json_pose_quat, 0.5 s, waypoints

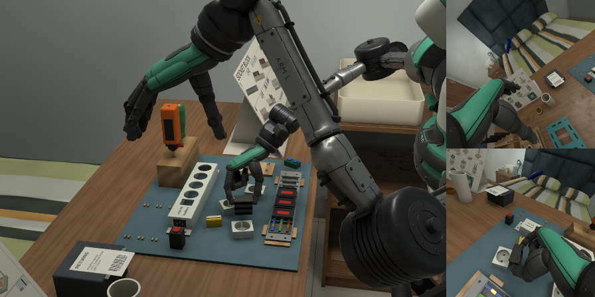R 483 -122 81, -7 39 -92, 98 17 0, 24, tips 15 20 124, 15 72 125, 6 45 63, -10 42 56, -22 41 51. L 496 299 462, 1 0 -100, -100 0 -1, 96, tips 15 12 123, 21 -106 124, 4 -106 125, -13 -107 122, -28 -104 102. Base. Camera 287 948 775, 20 -87 -45, -98 -20 -3
{"right": {"position": [0.483, -0.122, 0.081], "rotation": [0.153, -0.629, -0.751, -0.130], "gripper": 0.024, "thumb": [0.015, 0.020, 0.124], "index": [0.015, 0.072, 0.125], "middle": [0.006, 0.045, 0.063], "ring": [-0.010, 0.042, 0.056], "little": [-0.022, 0.041, 0.051]}, "left": {"position": [0.496, 0.299, 0.462], "rotation": [0.000, -0.707, 0.707, -0.004], "gripper": 0.096, "thumb": [0.015, 0.012, 0.123], "index": [0.021, -0.106, 0.124], "middle": [0.004, -0.106, 0.125], "ring": [-0.013, -0.107, 0.122], "little": [-0.028, -0.104, 0.102]}, "base": [0.000, 0.000, 0.000]}

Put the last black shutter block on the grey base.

{"right": {"position": [0.503, -0.086, 0.084], "rotation": [-0.040, -0.636, -0.770, 0.026], "gripper": 0.009, "thumb": [0.017, 0.049, 0.116], "index": [0.019, 0.045, 0.116], "ring": [-0.011, 0.043, 0.056], "little": [-0.021, 0.041, 0.051]}}
